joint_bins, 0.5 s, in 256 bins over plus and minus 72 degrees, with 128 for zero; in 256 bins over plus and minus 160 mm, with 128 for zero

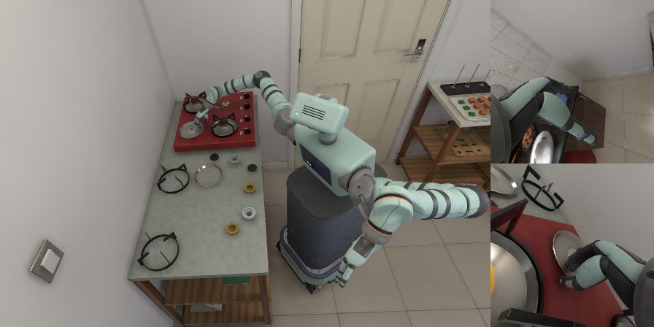R joints 113 128 -130 76 -40 45 106, 360 -702 76, 12 0 -99, 99 -3 12, 18, tips 13 23 105, 20 54 105, 5 54 105. L joints 62 133 -19 106 144 -94 59, 400 426 385, 0 0 -100, -97 -25 0, 81, tips 13 10 103, 18 -89 104, 3 -90 105. Torso joints 156. Base. Camera 723 579 1118, -29 -62 -73, -85 51 -9

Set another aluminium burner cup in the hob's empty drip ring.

116 131 148 130 118 136 136 55 127 129 127 128 128 128 128 128 128 128 128 128 128 128 128 128 255 128 128 128 128 128 128 128 128 128 128 128 128 128
